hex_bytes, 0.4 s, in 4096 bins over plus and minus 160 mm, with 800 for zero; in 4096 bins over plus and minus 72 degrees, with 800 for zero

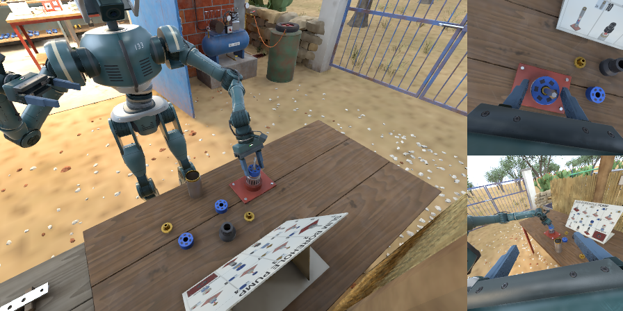R -509 301 592, 97 25 3, 5 -6 -100, 110. L 78 622 578, 27 88 -39, -81 -1 -59, 64. Base. Camera 725, 0 69 73, 100 1 0

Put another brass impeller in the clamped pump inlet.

6BB8EC97D7A778C85B0BA7697E860E8258007BB6B0800800800
